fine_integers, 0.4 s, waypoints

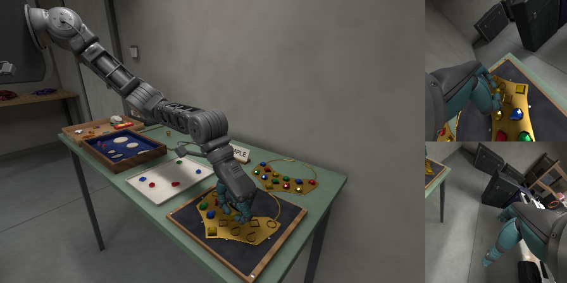R 383 70 203, 0 0 -100, 100 0 0, 96, tips 15 -12 123, 21 106 124, 4 106 125, -13 107 122. L 616 535 35, -1 0 -100, -96 -27 2, 5, tips 18 -32 107, 18 -59 108, 7 -44 64, -10 -42 56. Base. Camera 948 322 394, -83 40 -39, 44 90 -2
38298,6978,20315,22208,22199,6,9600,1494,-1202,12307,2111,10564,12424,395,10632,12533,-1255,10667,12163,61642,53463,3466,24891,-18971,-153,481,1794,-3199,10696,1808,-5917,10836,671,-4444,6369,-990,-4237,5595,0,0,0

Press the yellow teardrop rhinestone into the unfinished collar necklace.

38285,6965,20312,22216,22211,-2,9600,1492,-1200,12307,2112,10562,12425,393,10631,12533,-1256,10666,12164,66542,54894,3107,25766,-17969,-99,0,1717,-3775,10311,1930,-5118,10367,673,-4446,6360,-988,-4240,5587,3,0,-3
